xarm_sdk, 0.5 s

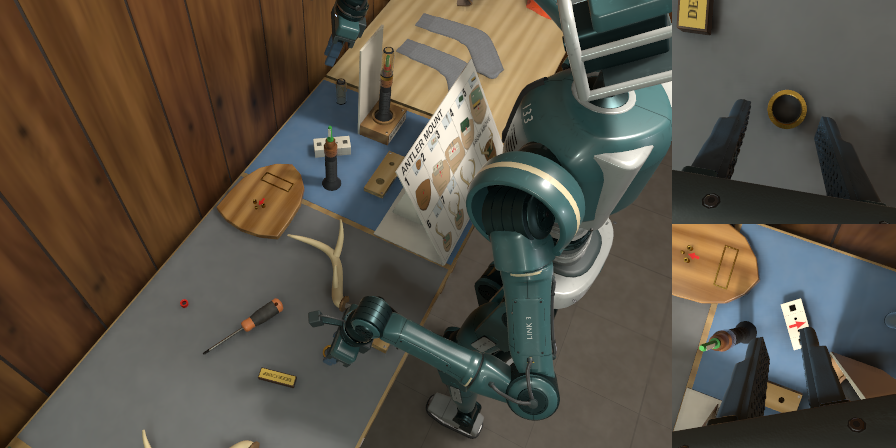R 617 -41 326, 28 22 -93, 61 -79 0, 25. L 263 451 48, 35 10 -93, 25 -97 -1, 50. Base. Camera -32 837 1187, 34 -47 -82, -82 -58 -1
right.set_servo_cartesian([616.6, -40.8, 326.2, -179.8, -21.0, 37.3])
right.set_gripper_position(191)
left.set_servo_cartesian([263.2, 451.2, 48.3, -179.3, -21.1, 14.3])
left.set_gripper_position(383)
base.move(0.0, 0.0, 0.0)

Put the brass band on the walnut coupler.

right.set_servo_cartesian([616.5, -40.5, 326.1, -179.8, -21.0, 37.3])
left.set_servo_cartesian([274.0, 450.0, 19.4, -179.5, -21.2, 14.4])
base.move(-0.2, 0.1, 0.0)
